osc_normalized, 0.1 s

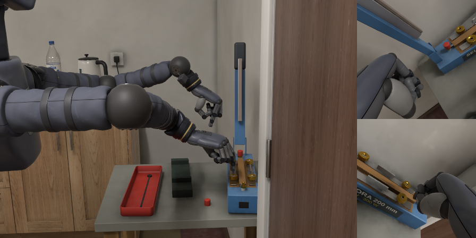R 638 -73 101, 30 -8 -95, 92 -23 31, 0, tips 27 77 98, 14 73 126, 6 43 74, -10 40 65, -21 39 60. L 669 239 151, 0 0 -100, -97 24 0, 0, tips 21 -44 80, 18 -47 124, 6 -43 74, -10 -40 66, -23 -38 59. Base. Camera 374 -1163 525, 13 96 -24, 99 -14 -2

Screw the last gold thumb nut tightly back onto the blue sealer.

[0.015, 0.008, -0.001, -0.002, 0.029, 0.076, 1.00, -0.010, -0.057, 0.051, 0.000, 0.000, 0.000, 0.000, 0.000, 0.000, 0.000, 0.000, 0.000, 0.000, 0.000, 0.000, 0.000, 0.000, 0.000, 0.000, 0.000, 0.000, 1.00, 0.000, 0.000, 0.000, 0.000, 0.000, 0.000, 0.000, 0.000, 0.000, 0.000, 0.000, 0.000, 0.000, 0.000, 0.000, 0.000, 0.000, 0.000]
